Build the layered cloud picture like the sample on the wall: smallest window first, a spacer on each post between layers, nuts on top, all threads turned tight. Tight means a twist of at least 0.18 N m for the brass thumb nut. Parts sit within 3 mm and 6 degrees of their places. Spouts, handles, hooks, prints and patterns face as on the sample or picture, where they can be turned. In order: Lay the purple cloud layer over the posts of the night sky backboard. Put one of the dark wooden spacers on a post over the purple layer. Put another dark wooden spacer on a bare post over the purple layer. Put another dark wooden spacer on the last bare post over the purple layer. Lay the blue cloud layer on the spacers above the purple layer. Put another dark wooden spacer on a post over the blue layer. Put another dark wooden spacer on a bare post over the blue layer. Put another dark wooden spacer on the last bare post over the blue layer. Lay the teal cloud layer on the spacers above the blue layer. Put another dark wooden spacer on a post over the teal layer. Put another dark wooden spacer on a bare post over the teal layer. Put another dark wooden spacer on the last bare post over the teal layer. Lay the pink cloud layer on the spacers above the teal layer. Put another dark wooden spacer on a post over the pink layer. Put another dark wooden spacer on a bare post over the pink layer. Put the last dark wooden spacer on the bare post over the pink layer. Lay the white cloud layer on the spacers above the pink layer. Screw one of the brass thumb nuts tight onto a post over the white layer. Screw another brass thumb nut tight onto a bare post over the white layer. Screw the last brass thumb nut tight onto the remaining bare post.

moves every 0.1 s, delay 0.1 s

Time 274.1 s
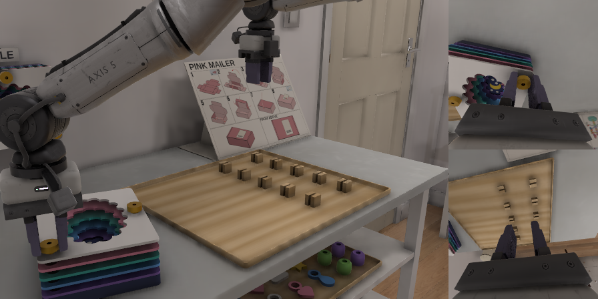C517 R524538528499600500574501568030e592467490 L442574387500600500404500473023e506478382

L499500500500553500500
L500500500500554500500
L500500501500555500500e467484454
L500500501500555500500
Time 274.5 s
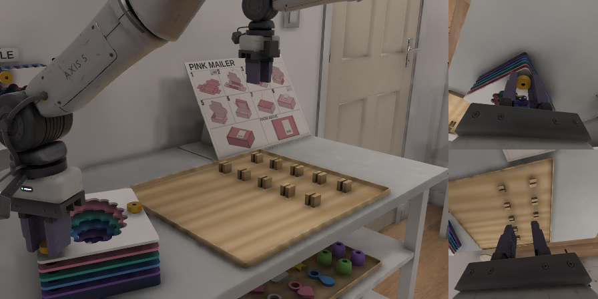C517 R524538528499600500574501568030e592467490 L442574387500600500408500539023e499474367

L500500501500554500500
L500500501500554500500
L500500501500554500500
L500500501500554500500
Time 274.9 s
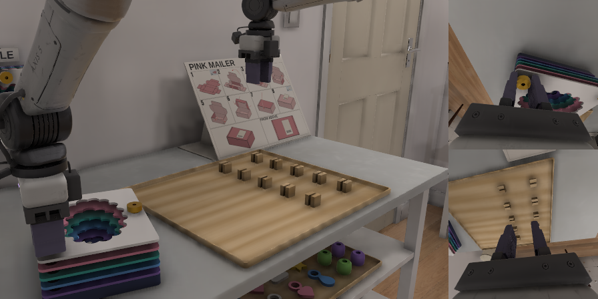C517 R524538528499600500574501568030e592467490 L442574387500600500463500593023e483468351

L500500501500554500500e448489480
L500500500500553499500
L500500500500554499500
L500500500500554500500
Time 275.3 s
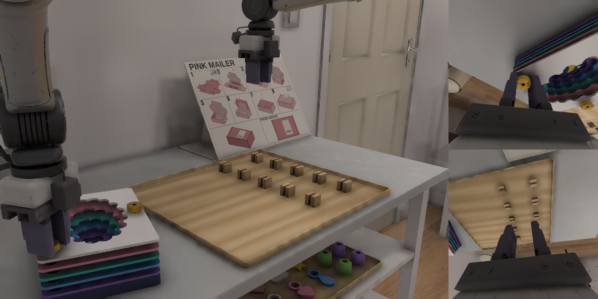C517 R524538528499600500574501568030e592467490 L442574387500600500539500592023e463463342

L500500500500554500500
L500500500500553500500
L500500500500554500500
L500500500500554500500
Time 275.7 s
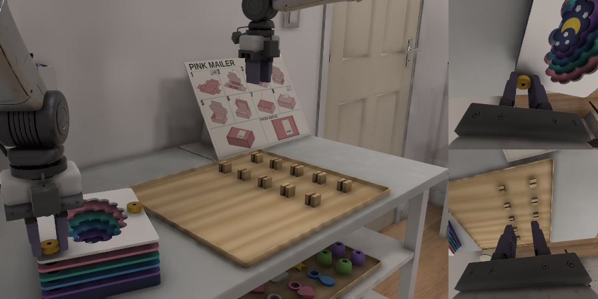C517 R524538528499600500574501568030e592467490 L442574387500600500593500537023e445461341

L500500500500554500500
L500500500500554500500
L500500500500554500500
L500500500500554500500
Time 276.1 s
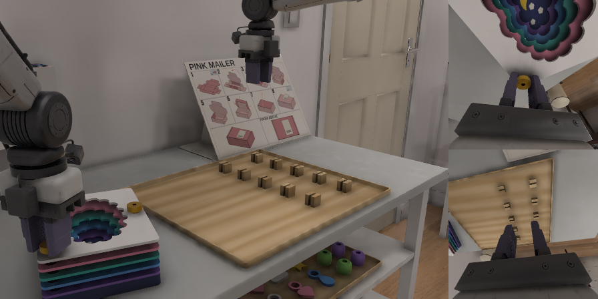C517 R524538528499600500574501568030e592467490 L442574387500600500592500460023e432460343

L500500500500553500500
L500500500500554500500
L500500500500554500500
L500500500500554500500
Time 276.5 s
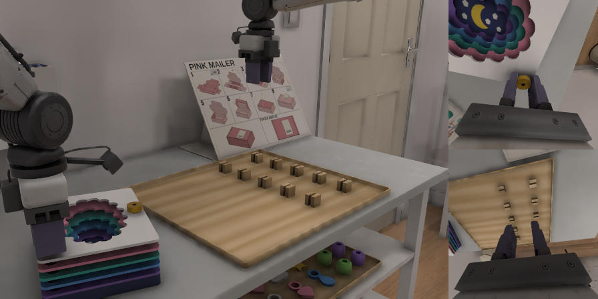C517 R524538528499600500574501568030e592467490 L442574387500600500537500407023e422460346

L500501500500554500500
L500501500500555500500
L500501500500554500500
L500501500500554500500
